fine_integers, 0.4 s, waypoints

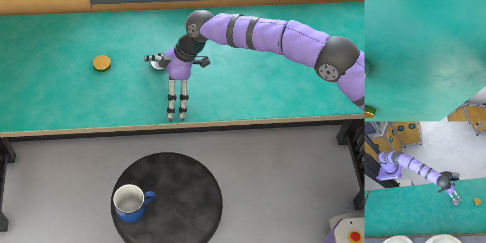R 699 -364 791, 40 9 -91, -26 96 -2, 126, tips 16 -102 126, 18 102 129, -18 102 129, -18 -102 129. Camera 724 473 1966, -5 -53 -85, -100 7 2
69923,-36366,79058,-3682,26992,470,12610,1644,-10228,12634,1842,10220,12882,-1842,10220,12882,-1842,-10218,12883

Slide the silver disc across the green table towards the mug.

69848,-35319,77800,-3614,27068,1232,12610,1944,-10028,12735,1842,10227,12874,-1842,10227,12874,-1842,-10225,12875
